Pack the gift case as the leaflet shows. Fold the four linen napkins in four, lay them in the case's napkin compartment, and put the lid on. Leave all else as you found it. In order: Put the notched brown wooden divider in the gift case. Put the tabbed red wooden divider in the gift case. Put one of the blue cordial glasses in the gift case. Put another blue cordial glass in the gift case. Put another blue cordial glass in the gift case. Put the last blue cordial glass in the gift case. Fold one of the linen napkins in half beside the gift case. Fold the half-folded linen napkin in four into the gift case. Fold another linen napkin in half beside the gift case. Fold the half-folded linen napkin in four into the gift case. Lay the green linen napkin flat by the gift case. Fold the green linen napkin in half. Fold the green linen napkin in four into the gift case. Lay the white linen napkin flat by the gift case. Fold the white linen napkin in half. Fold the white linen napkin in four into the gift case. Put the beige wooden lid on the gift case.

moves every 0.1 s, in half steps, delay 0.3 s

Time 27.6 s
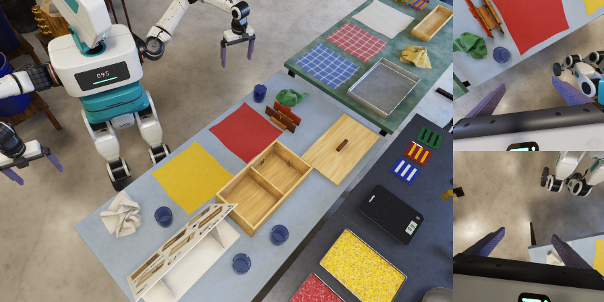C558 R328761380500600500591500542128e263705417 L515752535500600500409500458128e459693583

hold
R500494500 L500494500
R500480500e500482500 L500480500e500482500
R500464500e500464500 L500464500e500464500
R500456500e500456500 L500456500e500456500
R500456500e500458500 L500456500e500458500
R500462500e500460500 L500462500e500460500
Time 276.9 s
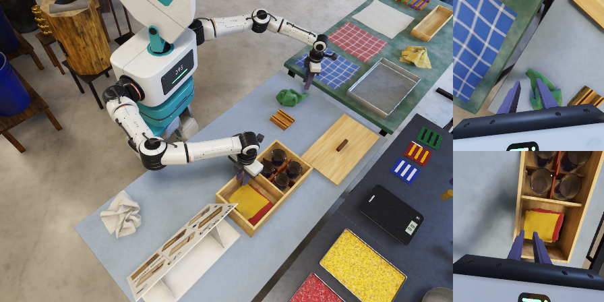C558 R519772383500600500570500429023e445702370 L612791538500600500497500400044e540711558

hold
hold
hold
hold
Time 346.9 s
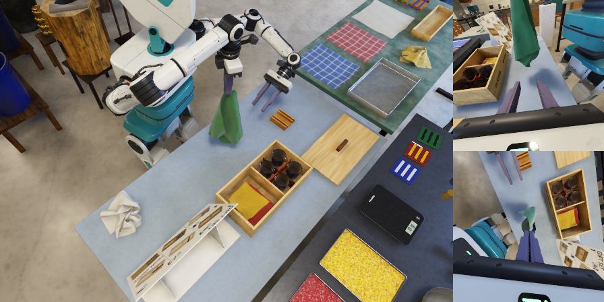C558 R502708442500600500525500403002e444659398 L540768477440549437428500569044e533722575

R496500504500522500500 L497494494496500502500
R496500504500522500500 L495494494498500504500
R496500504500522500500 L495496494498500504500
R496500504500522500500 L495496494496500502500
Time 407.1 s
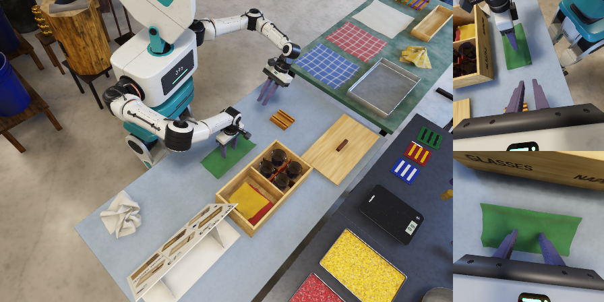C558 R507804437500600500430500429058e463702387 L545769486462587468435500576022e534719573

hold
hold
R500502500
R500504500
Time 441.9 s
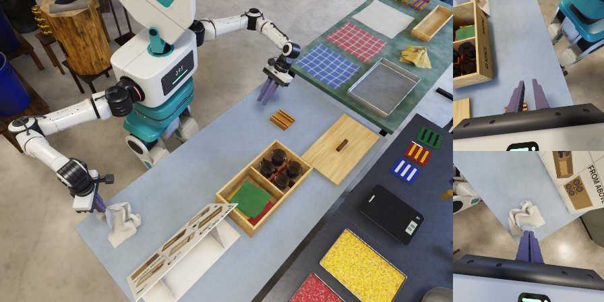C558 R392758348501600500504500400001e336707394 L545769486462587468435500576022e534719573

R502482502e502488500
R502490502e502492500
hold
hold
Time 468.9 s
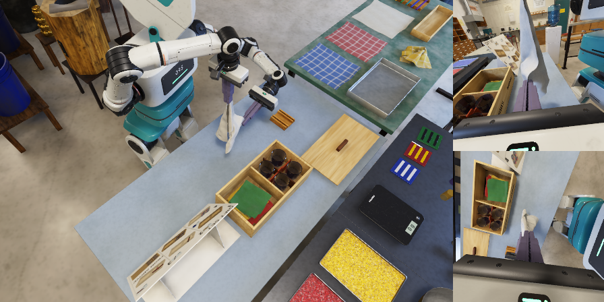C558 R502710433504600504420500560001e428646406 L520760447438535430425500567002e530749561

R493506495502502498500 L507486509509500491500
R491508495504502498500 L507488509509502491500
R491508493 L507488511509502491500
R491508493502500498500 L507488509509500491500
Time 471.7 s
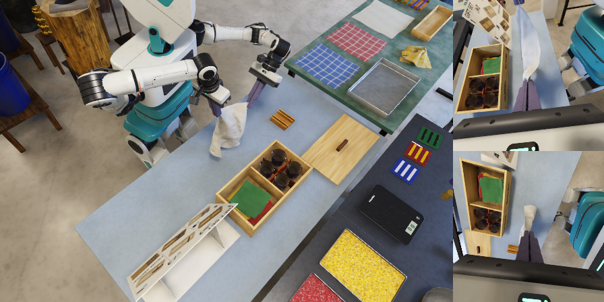C558 R493721426515598516423501564001e412653388 L525744457459580455427501568002e541724553

R493510495504502498500 L501486506509502493500
R491510495504500498500 L501486506511500491500
R493508495502500498500 L503486506509500491500
R494508497502502498500e490514483 L502486504509500491500
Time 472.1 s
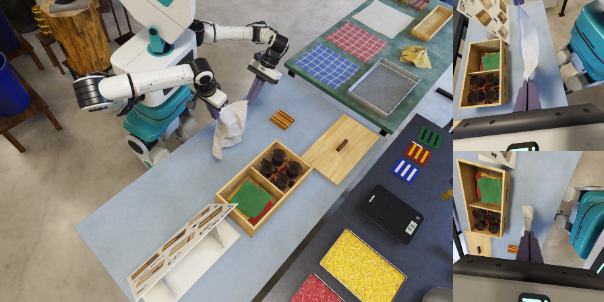C558 R491723425517597518424501565001e409654385 L525741459464585461428501569002e542720549

R494510497504502498500e492520477 L501486506509500491500
R493510495e492520479 L500486504509502491500
R493510495502500498500 L501486506509502491500e501470488
R494510497502502498500 L503486506509500491500e501468488
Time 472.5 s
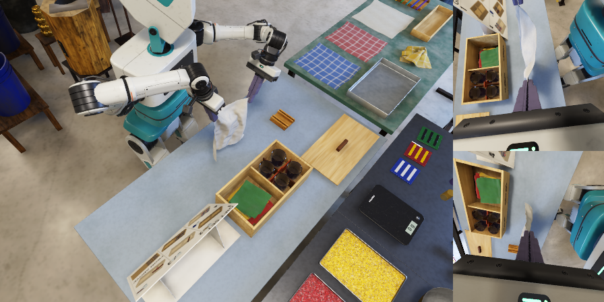C558 R490725424519596520425501566001e407657381 L526738460470590468427501569002e543716545

R494508497504502498500 L503486506509500491500e499466492
R493508495 L501486506509502491500e499466488
R493510493502500498500 L501486506509502491500e499472486
R493510495502502498500 L503486506509500493500e497468490
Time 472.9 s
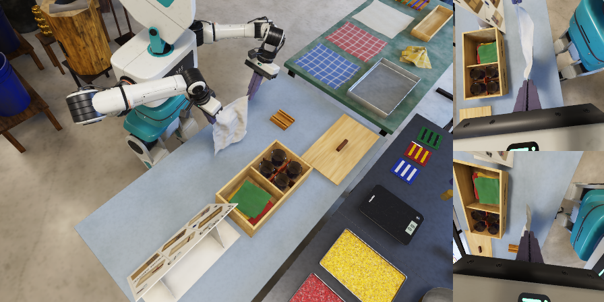C558 R488727423520595522425501566001e405660379 L526735461476594474428501569002e543709543

R494510497504502498500 L503488506509500493500e495466494
R496506496 L500488504507500493500e496470496
R496504496502500498500 L500490502505500493500e497480494
R498504498 L500494502e498486498
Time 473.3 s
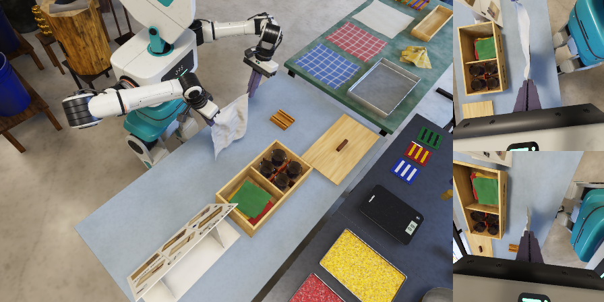C558 R487729422522595523426501567001e402662377 L526732462482597481428500570002e542702541

Le498492502
hold
hold
hold
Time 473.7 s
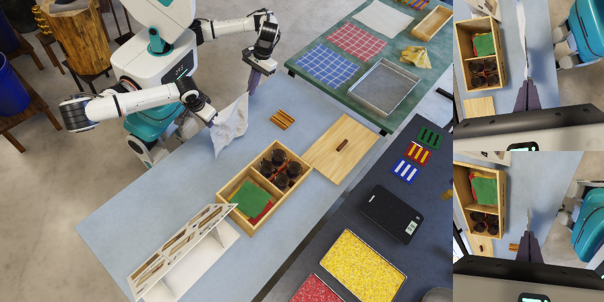C558 R486730421524594525426501567001e401663376 L526730463486598485428500570002e542699540

hold
hold
hold
hold
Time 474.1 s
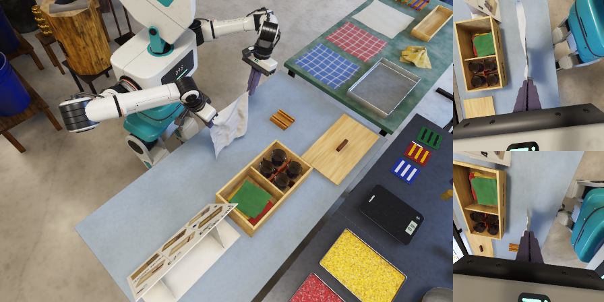C558 R486730421523594525426501567001e401663376 L526730463485598484428500570002e542699540

hold
hold
hold
hold
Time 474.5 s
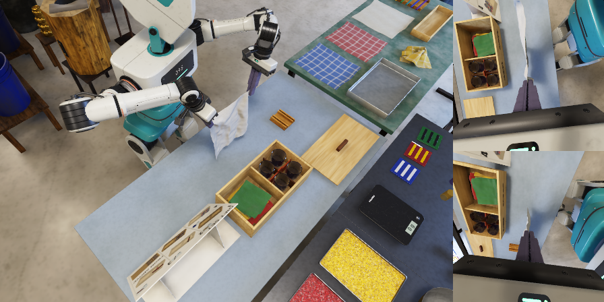C558 R486730421523594525426501567001e401663376 L526730463485598484428500570002e542699540

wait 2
R494500505502500500500 L495500507502502502500e498494504
R487502511506498501500 L489500513503502506500e497490510
R482502516510496501500 L484500518503502508500e498492516
R480502518512496501500 L480502520503502510500e498494516
R476502523514494501500 L476502525505504514500e499502514
R473502527514494501500 L475502527506504516500e499506514
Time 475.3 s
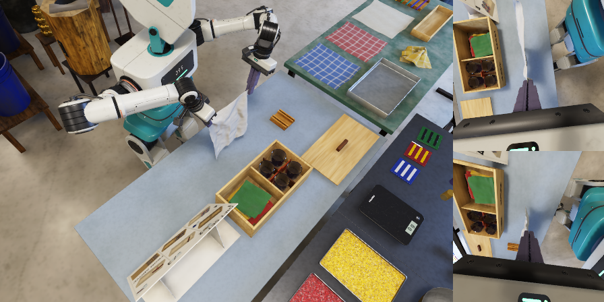C558 R484730423523593529425498566001e399664374 L524730465482597486429497571002e541697542

R471502527514494501500 L475502529506504516500
R471502527516494502500 L475502529505504514500
R471504527516494502500 L473502529505504514500
R471506527516492502500 L473504529505504514500
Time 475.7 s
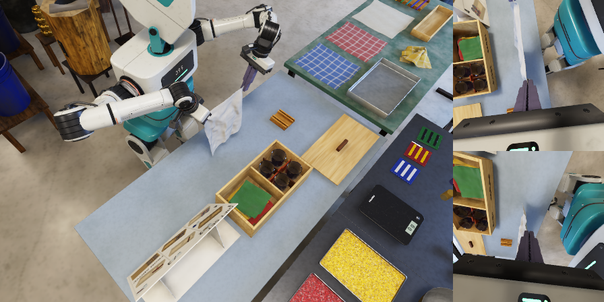C558 R478731429521590539422491562001e395669371 L519731471472595490432487572002e541698546

R471506527514492501500 L473506531504504516500
R471506527514492501500 L471506531504504516500
R469508527514492501500 L471508529503504514500
R469510527516492500500 L471508529503506514500
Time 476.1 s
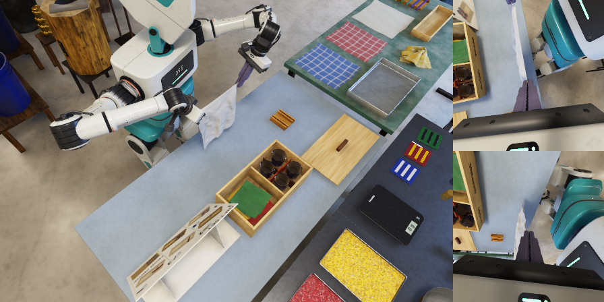C558 R472732435518584551419483556001e392675368 L513732477462592494436478573002e541701550

R469510527516492500500 L471508529504506516500
R469510527514492503500 L473510531503504514500
R473508527512492503500 L475508529503504512500
R476506523510492501500 L478506524503504512500
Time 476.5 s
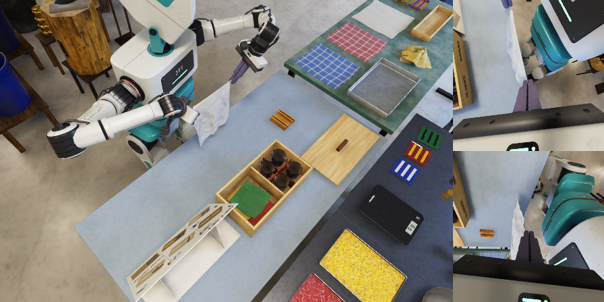C558 R465734441514578561416477549001e388681365 L506734484452588498441470575002e541705554

R482506516508494499500 L484506518503504510500
R487504509506498499500 L489504511503502506500e497500512
R492502505504498502500 L495500507
hold
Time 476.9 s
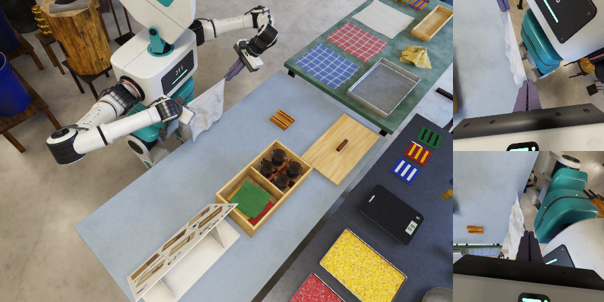C558 R460735446511573568414473543001e387685364 L502735489445583501446464576002e540708558

hold
hold
hold
hold
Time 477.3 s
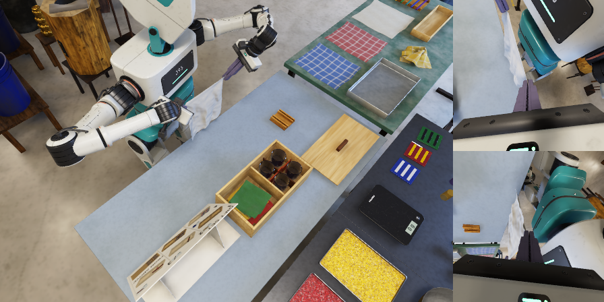C558 R459736446510572569413472541001e386686363 L501735490444583501446463576002e540707559

hold
hold
hold
hold
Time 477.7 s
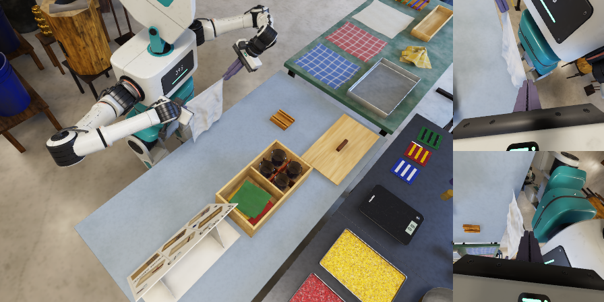C558 R459736446510572569413472541001e386686363 L501735490444583501446463576002e540707559

hold
hold
hold
hold
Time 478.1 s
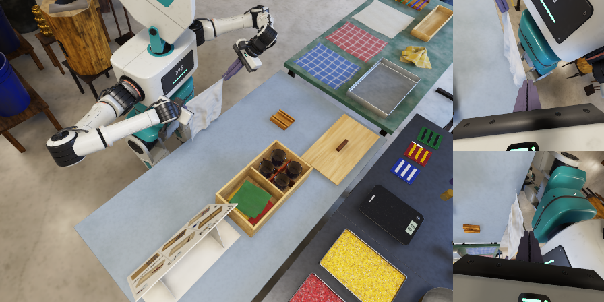C558 R459736446510572569413472541001e386686363 L501735490444583501446463576002e540707559

hold
hold
hold
R502510498 L502510498
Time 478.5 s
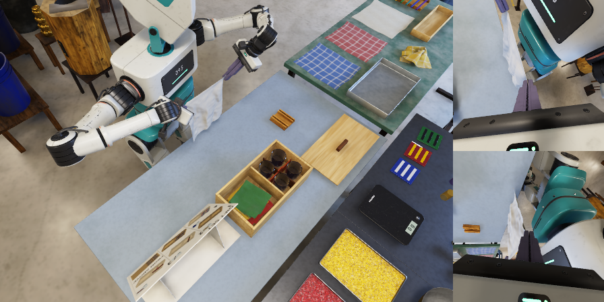C558 R459736446510572569413472541001e386686363 L501735490444583501446463576002e540707559

R504520496498500500500 L506520495
R505528491 L507528493
R509532489e508500499 L509532491498500502500
R515536486498502500500e510502497 L513538487498500500500
R520538482496502498500e511514491 L518540482498498498500
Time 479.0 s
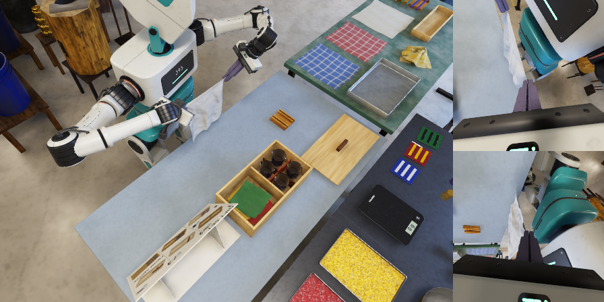C558 R459739446510572569413472542001e387687363 L502738489444583501446463576002e540709558

R522538478496504496500e509522491 L524538477496498496500
R523536473496506496500 L526536475495498494500
R525536473496506496500 L526536475495496494500
R526536475496504496500e509516493 L526536475495496494500
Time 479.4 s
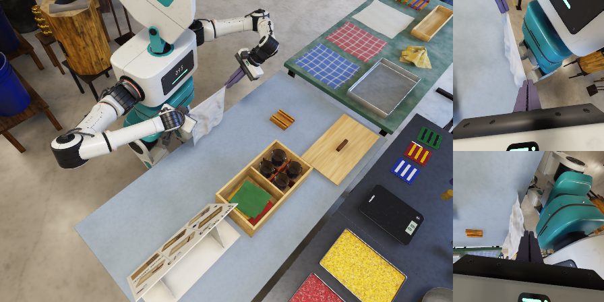C558 R463747442511573567414474543001e390689362 L505747486444583500446464576002e541712558

R526534475496504496500e509522491 L526536477495496494500
R525534473496506496500 L526536475495496494500
R525534473496506498500 L526534475493498495500
R524536475496506498500 L526536475493498495500
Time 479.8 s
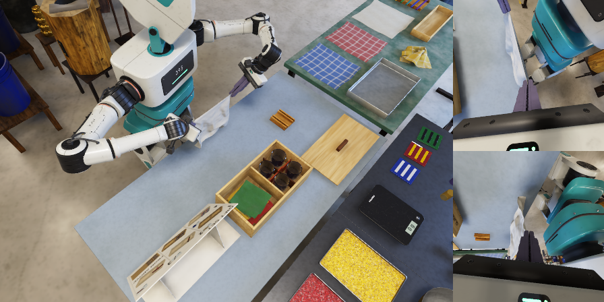C558 R469755437516574565415477547001e392693360 L510755480447585496443468576002e541715556

R526536475496506496500 L528536475495496494500
R523534473496506496500e503520494 L528536475495496494500
R523534473496506496500e510524495 L526534475495496494500
R525536473496506496500 L526534475495496494500
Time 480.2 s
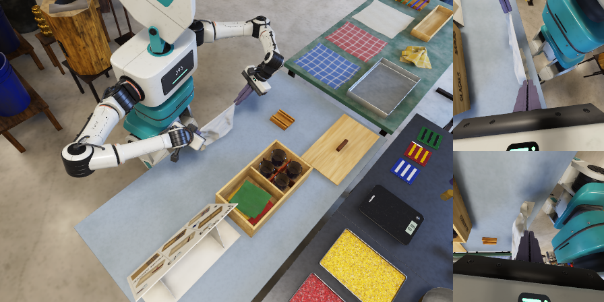C558 R474762432520576562416480551001e394695359 L516763475451587491440474576002e541719554

R526536475496506496500 L526536475495498494500
R526534475496506496500 L526536475495498494500
R524534475492504501500 L526536475497496494500e501506490
R523536473490504503500 L526536475499496492500
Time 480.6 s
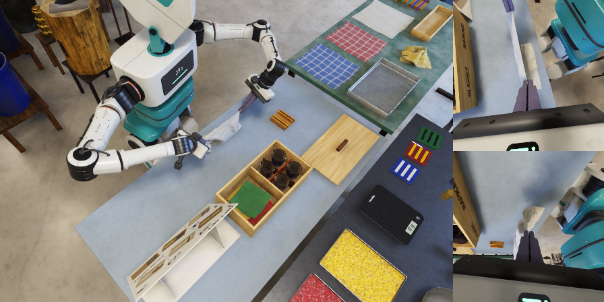C558 R480770426525577559418484555001e396699358 L522770469454588487437478575002e542721551

R525538473488506503500e530502499 L526536475499498490500
R525538473488506505500e532508499 L526536475499498490500
R526536475488504505500e536504500 L526536477501498490500
R526536475488504505500 L526536477501498490500
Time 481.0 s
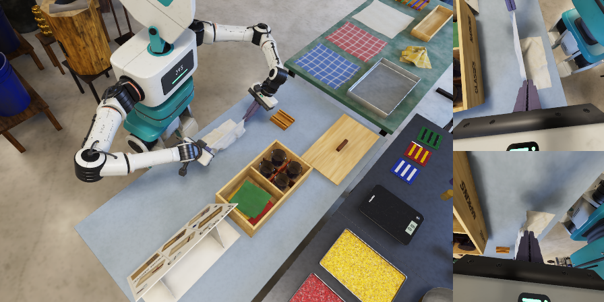C558 R485778421526580554420487559001e402699358 L527778464459590485435482574002e542723547

R524536475486506505500 L524536475501498490500
R524536475486506503500 L524536475499496490500
R526536475488504503500 L526536475499496492500
R526536475488504505500 L526536475499498492500
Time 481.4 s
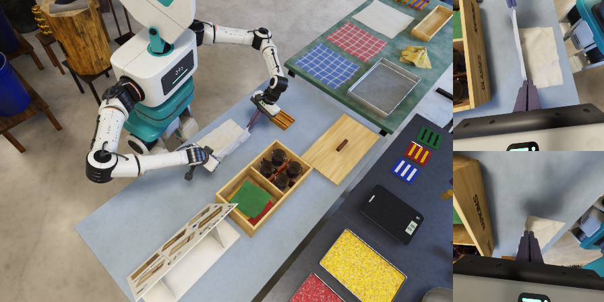C558 R491786415524585546423489562001e411700358 L533786459465593485433486573002e542725542

R525534473488506505500 L526536475501498490500
R525534473488506505500 L525534473501498490500
R527530473486502505500 L527530473503498490500
R529528471487502507500 L529528471503498492500
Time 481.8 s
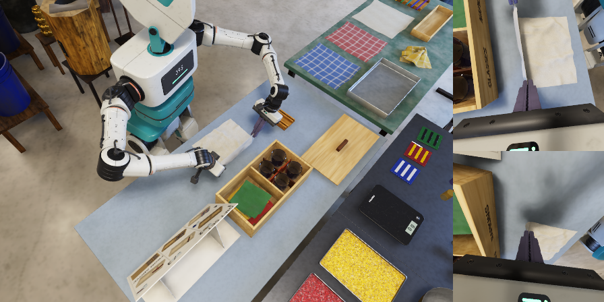C558 R496794410523590537425492566001e420700360 L538794453471595485431490572002e542728536

R525524473489502507500 L527524473503500492500e496498464
R522518478489500507500 L524520477503500492500
R518512482490500505500 L518512482
R513508489494502505500 L513510489502500496500
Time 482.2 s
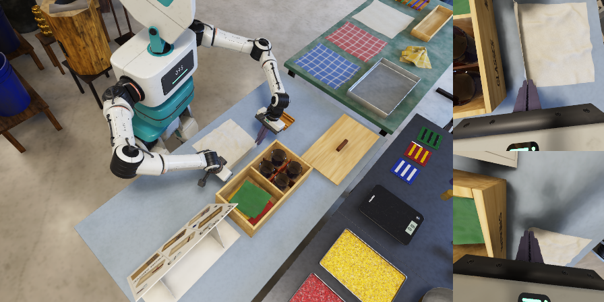C558 R502801404519594528427494568001e429700363 L544801447477596487430493571002e541729528

R507504493
R502502498498500500500
hold
L500500498500498500500
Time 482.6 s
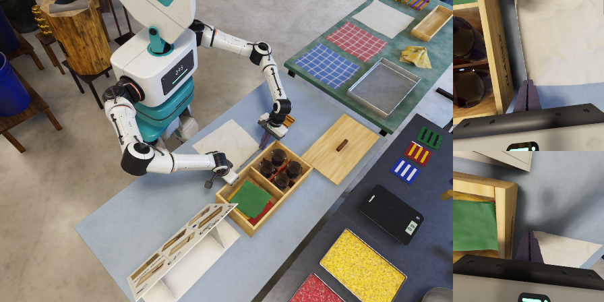C558 R506803400515596523427495569001e434700365 L548804444481598489430494571002e541729523

hold
L500500500
hold
hold
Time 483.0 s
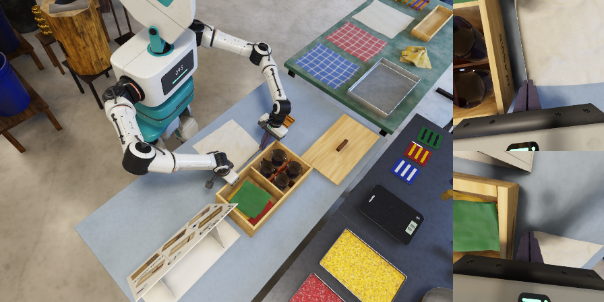C558 R506803400515596523427495568001e434700365 L548804444481598489429494570002e541729523

hold
hold
hold
R500500500500500500515 L500500500500500500514
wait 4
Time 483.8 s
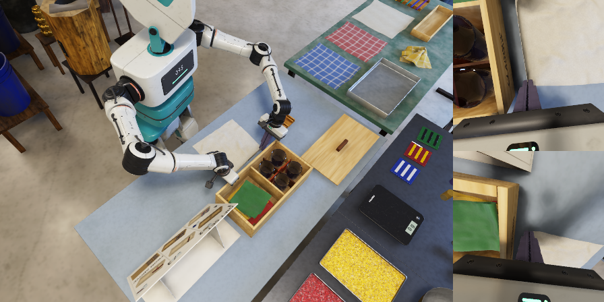C558 R506803400515596523427495568009e434700365 L548804444481598489429494570015e541729523

hold
R502490500498500500500 L502492500500500498500
R502480498494500501500 L502482500500500496500
R500472498492502503500 L504474500499500494500
R498466500490502503500 L504470502501500492500
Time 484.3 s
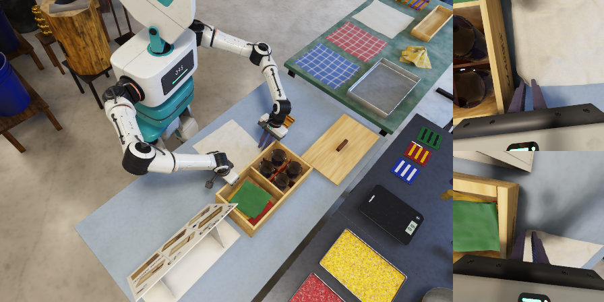C558 R506803400515596522427496569016e434700365 L548803444482598489429495570016e541729524

R499460506488504505500 L500464502503500492500
R495460513487504509500 L494460505503500492500
R490466519487504511500 L489464509503502492500
R487474526489504509500 L485470514505502491500
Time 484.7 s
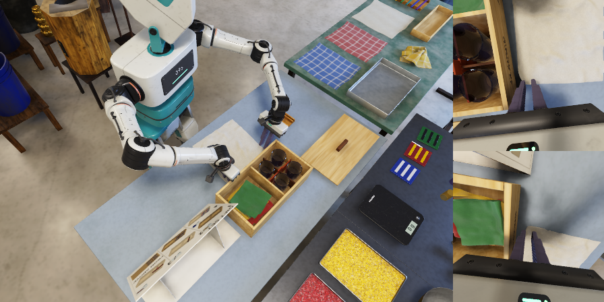C558 R506795400513598515429499570016e435693367 L548797444487599489429498570016e542725524

R481486532493504507500 L478480516505502493500
R480494536496504504500 L472488519506504495500e503482510
R478500542498502504500e516474522 L468496523506504495500
R476502545496502504500e527446549 L466500526504504496500
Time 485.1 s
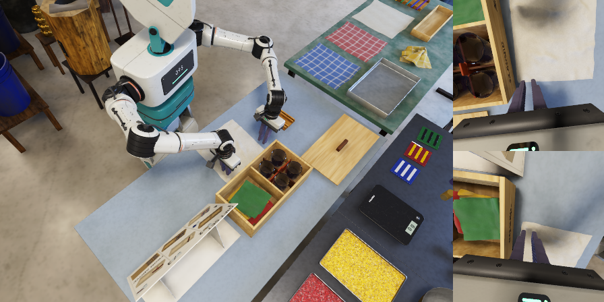C558 R503790406507600506431500572016e440686372 L545790446493599492430501571016e542722526

R474502545496502504500e534426573 L464502526504504498500
R476500543496502504500e533426585 L467502528504504498500
R476500541496502504500e531438585 L466502526504504498500
R476502539496504504500e526452580 L466504526504504498500
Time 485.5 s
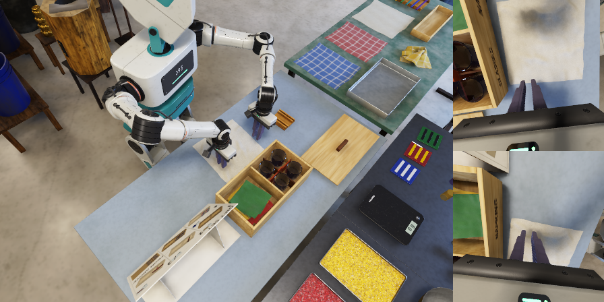C558 R498790415504600504432500574016e445675383 L537790452496600496432501573016e543720530

R480502536e519464568 L470502523504502498500
R481502532498502502500e514476557 L474502519504502498500
R486500524e508484539 L479500512504502498500
R490500517500500502500e507492525 L485500510502502498500
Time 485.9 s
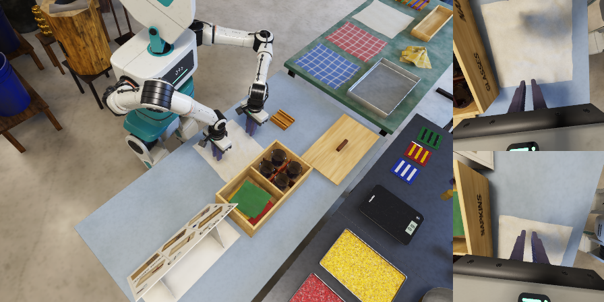C558 R493790424502600501434500575016e451664400 L530790457499600498434500575016e543719532

R495500511500500502500
hold
hold
hold
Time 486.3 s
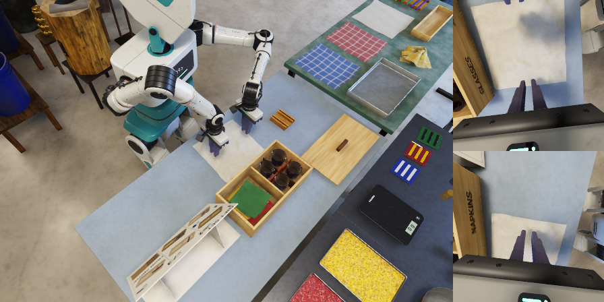C558 R490790428500600500435500576016e452661407 L527790459501600500435501576016e543719533

hold
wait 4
R500502500500496500536 L500500500500500500536
R500502500500492500500 L500502500
R500502500500488500500
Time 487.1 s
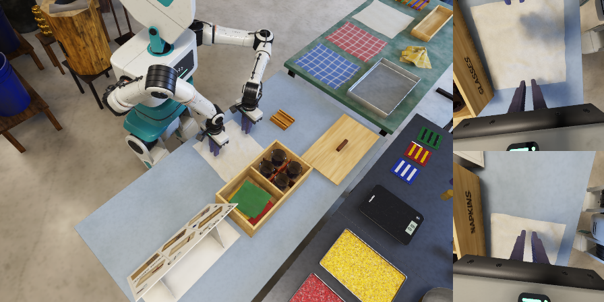C558 R490790428500600500435500576016e452661407 L527790459500600500435500576016e543719533

R500502500500484500500 L500502500
R500502500500482500500 L500504500
R500502500500480500500
R500502500500480500500 L498504500
